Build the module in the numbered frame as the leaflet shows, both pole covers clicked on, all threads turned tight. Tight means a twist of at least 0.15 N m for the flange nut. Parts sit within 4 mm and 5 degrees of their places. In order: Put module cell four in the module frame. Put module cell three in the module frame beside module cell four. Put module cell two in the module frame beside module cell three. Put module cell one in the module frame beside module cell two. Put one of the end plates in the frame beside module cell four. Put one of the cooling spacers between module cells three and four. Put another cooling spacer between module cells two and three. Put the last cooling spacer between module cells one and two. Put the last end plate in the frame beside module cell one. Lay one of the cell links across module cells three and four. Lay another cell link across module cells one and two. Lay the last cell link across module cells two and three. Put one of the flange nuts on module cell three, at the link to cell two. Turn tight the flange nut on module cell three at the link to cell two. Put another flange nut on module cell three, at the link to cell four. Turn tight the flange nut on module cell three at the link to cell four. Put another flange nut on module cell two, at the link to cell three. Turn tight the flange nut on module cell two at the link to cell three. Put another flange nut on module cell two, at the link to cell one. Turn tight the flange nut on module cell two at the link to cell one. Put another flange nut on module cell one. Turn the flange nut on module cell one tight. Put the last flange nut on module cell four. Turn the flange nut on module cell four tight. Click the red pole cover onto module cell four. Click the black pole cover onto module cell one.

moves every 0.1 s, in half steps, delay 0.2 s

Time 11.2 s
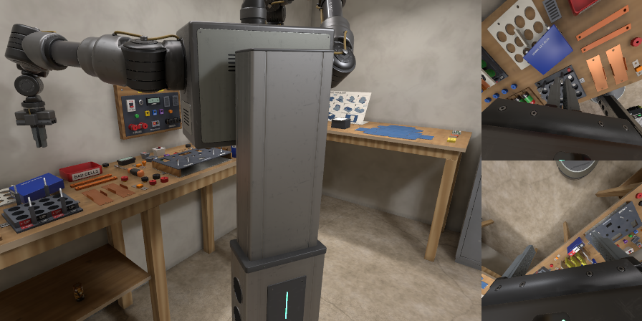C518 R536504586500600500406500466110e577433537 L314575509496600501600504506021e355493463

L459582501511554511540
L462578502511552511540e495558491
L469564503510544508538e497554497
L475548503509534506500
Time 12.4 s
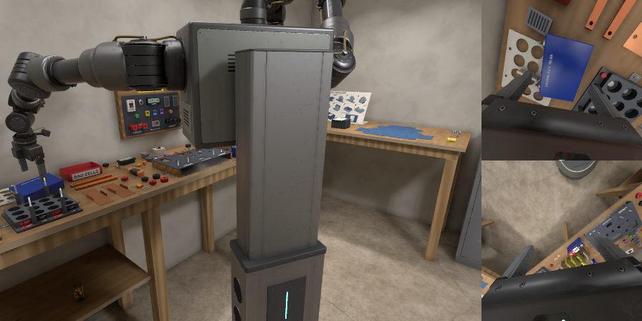C518 R536504586500600500406500466110e577433537 L301599510490598515587516453110e354508462

hold
L501520503
L500540506501498498500
L497552507
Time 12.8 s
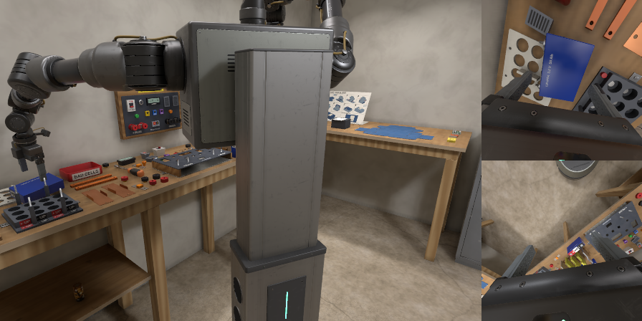C518 R536504586500600500406500466110e577433537 L301600510490598515587516453110e354509462

L495546507
L495542507502500501500
L497540507
L498538506
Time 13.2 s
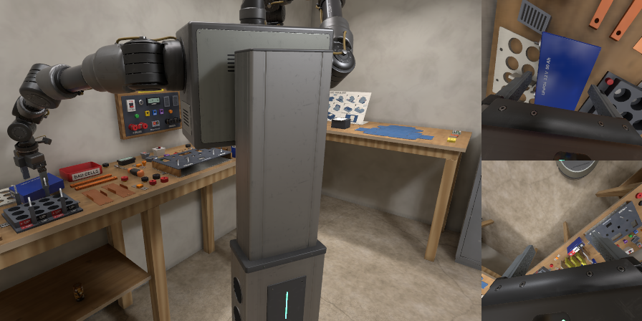C518 R535504586500600500406500466110e577433537 L301611511491598515588516454110e358517468

L497536507
L497524503
hold
hold
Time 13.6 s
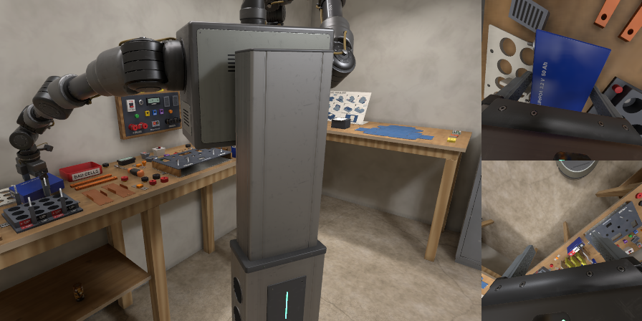C518 R536504586500600500406500466110e577433537 L300616512490598516587516454110e362526473

L500498500500500500460
L500498500500500500460
L500500500500500500460
L500500500500500500460
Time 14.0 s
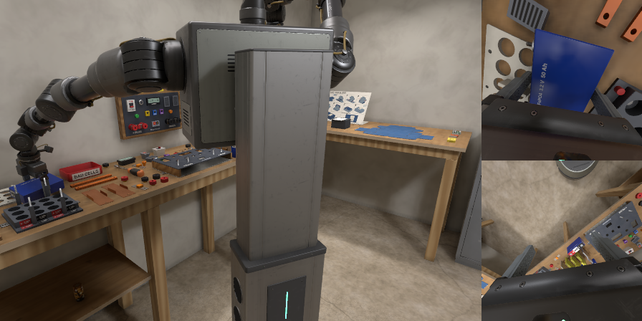C518 R536504586500600500406500466110e577433537 L300616512490598516588516454103e363526473

L500500500500500500490
L500500500500500500490
L500500500500500500490
hold
hold
